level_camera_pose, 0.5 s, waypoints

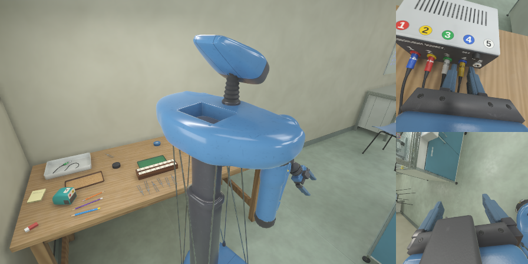R 623 785 922, 69 72 -9, -56 44 -70, 94. L 325 905 1675, 62 71 33, 48 -1 -88, 26. Base. Camera 1763, 0 44 90, 100 0 0
R656696480569572491444544430094 L581726669562571533548499412026 B500500500

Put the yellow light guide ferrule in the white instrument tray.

L582728670562571534548500412000
